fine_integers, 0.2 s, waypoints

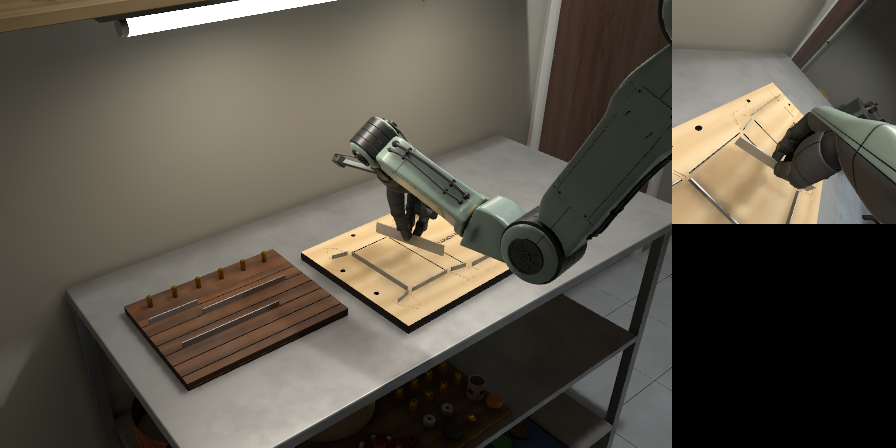R 601 -28 86, -8 -1 -100, 24 -97 -1, 0, tips 19 47 148, 31 64 150, 8 65 149, -13 52 67. Camera -299 771 798, 71 -49 -50, -57 -82 -1
60107,-2762,8558,-31139,-3848,1343,0,1922,4748,14818,3099,6360,14971,783,6471,14916,-1349,5158,6743

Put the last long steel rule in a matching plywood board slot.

60680,-5992,6845,-31372,-1678,1465,52,2022,5748,14517,2899,5760,14771,734,6150,14763,-1347,5162,6735
